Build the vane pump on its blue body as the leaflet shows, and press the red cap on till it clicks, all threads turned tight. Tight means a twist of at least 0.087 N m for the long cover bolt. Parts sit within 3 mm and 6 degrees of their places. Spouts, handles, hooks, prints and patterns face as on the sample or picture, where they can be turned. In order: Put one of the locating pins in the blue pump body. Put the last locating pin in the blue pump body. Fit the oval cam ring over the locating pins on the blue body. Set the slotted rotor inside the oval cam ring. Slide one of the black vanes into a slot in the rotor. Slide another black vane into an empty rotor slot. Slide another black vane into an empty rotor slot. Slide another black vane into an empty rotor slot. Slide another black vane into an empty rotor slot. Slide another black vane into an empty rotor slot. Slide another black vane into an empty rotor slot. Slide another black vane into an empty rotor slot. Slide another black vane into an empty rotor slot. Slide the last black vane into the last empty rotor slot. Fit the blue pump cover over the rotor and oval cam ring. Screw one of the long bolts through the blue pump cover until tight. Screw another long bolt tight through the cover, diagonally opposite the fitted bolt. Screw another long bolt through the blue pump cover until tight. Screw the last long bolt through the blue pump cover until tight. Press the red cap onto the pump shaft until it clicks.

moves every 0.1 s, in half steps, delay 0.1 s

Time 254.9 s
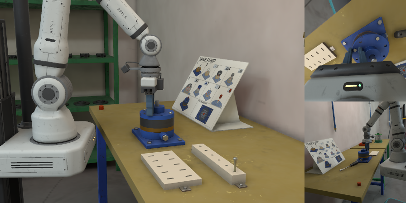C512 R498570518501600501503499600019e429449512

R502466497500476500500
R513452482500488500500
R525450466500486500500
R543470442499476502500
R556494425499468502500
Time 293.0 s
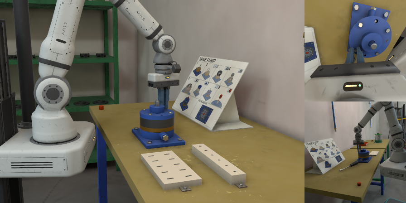C512 R510569542501600500412501453009e441452519

R500500503500606500500
R500500503500606500500
R502500501501608498500
R502500501501608498500
R502500501501606498500
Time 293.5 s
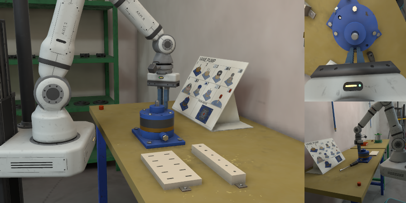C512 R510569542501600500412501547009e441452520

R502500501500606500500
R502500501500608500500
R502500501501608498500
R502500501501606498500
R502500501501606498500
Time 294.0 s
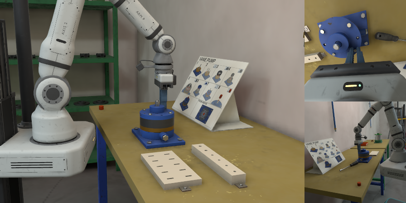C512 R510569542501600500490500600009e441452520

R503500500500606500500
R503500500500606500500
R503500500501606498500
R503500500501606498500
R503500500500604500500
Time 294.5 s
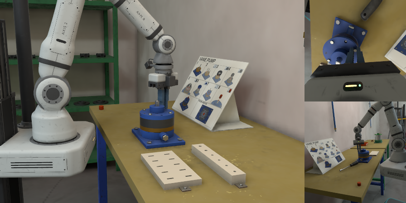C512 R510570542501600500577499563009e441452520

R503500500500604500500
R501500498500606500500
R501500498498606499500
R501500498498606499500
R501500498500606500500
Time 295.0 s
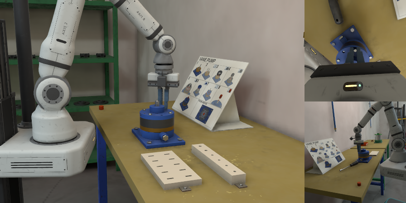C512 R510570542501600500596499472009e441452520

R500500500501584498500
R500500500501542498500
R500500500500512500500
hold
hold
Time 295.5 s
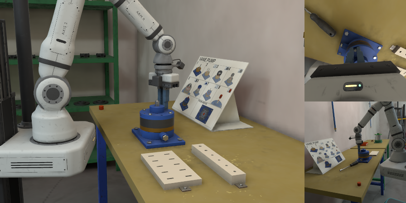C512 R510570542501600501572500431009e441452519

R500500500500502500519
hold
hold
hold
hold
hold
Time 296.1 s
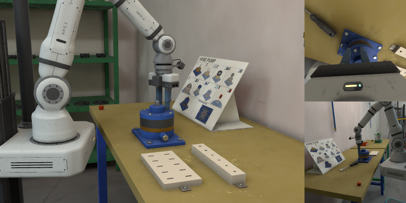C512 R510570542501600501572500431028e441452520

R500490500
R500474500
R494458508500496500500
R483448522500492500500
R469458542500486500500
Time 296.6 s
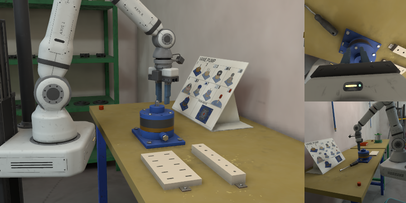C512 R509563543501600501573500432028e438451519

R452482564500480500500
R441502579500476500500
R437510585500474500500
R436512587500472500500
R436514587502472501500
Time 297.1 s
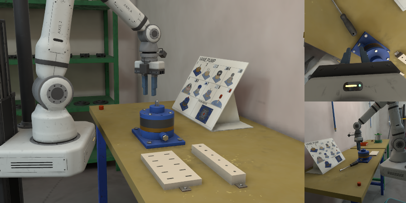C512 R495561562502600500585499448028e430450520

R437514588502472501500
R437514588502472501500
R437514588502472501500
R437514588502472501500
R437514588500472500500
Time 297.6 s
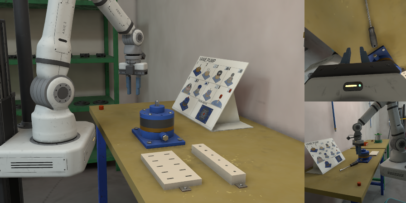C512 R478564586501600501596499472028e430450526

R434514588500472500500
R436514589502472501500
R437514588502472501500
R437516588502472501500
R436516589502472501500
